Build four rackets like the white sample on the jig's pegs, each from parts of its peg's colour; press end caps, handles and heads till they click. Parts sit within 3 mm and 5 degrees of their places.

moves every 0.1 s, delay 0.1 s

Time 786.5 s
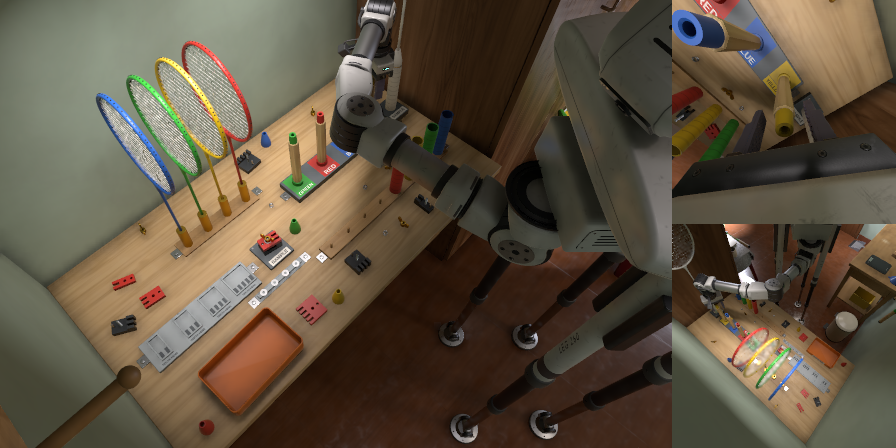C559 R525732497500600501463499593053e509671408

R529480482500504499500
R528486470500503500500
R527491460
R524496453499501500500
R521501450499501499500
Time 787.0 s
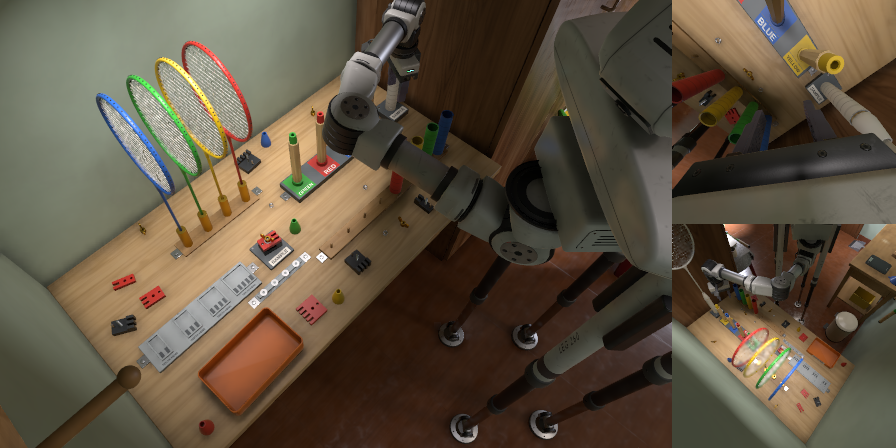C559 R539724483500600501468499595053e506664401

R518506450e485501468
R517510451500501500500e486504469
R514516456e489505474
R512521463499501500500
R508526474499502500500
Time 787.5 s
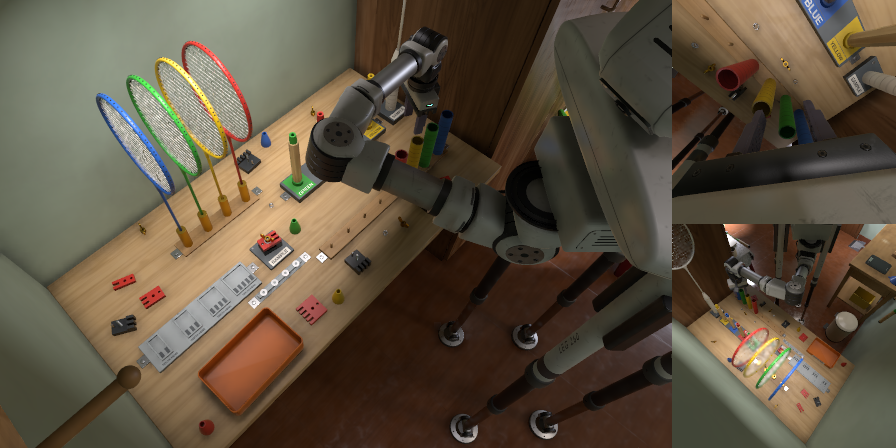C559 R548729459499600501470499595053e499664385

R505528483
R502527492
R501525497
R500519499
R500512500
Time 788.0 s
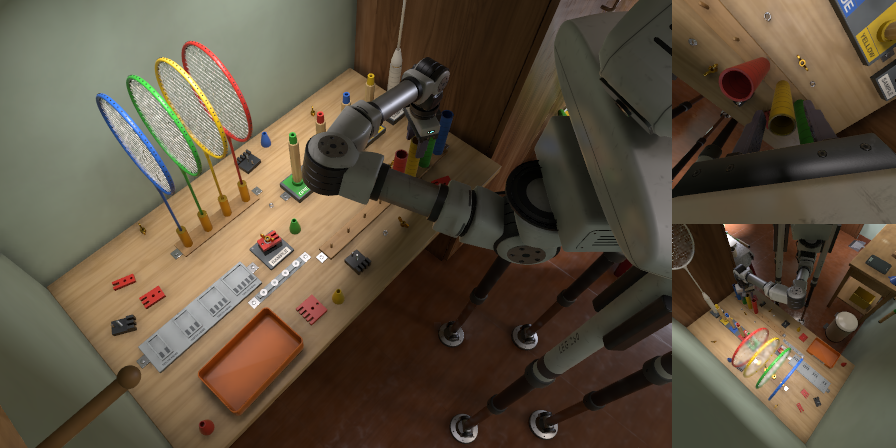C559 R550742453499600501472499596053e496669382

hold
hold
hold
R500500500500501500473
hold
hold
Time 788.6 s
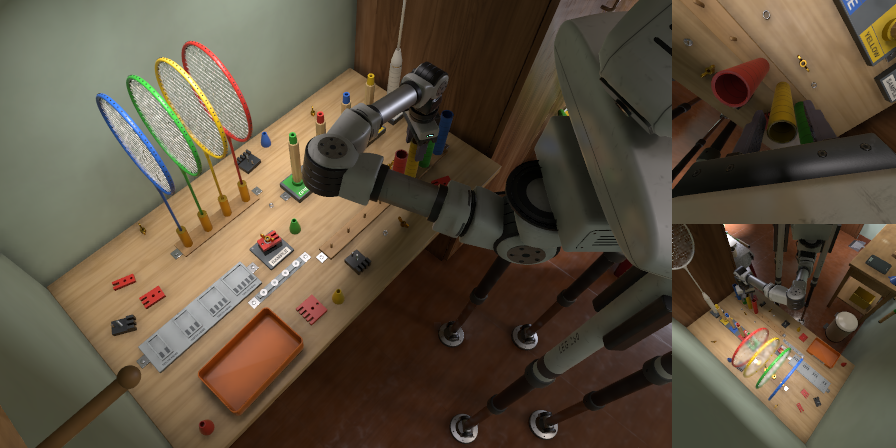C559 R550744453499600501472499596053e496671382

hold
hold
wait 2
R500500501500500500492
R500497501
R500492500
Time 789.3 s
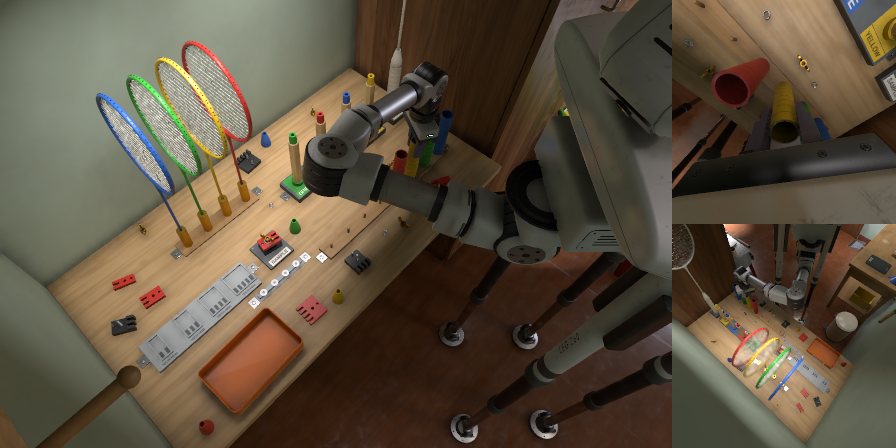C559 R550744453499600500472500596032e496671383

R500484500
R500475500
R500469500
R500468500
R499472500
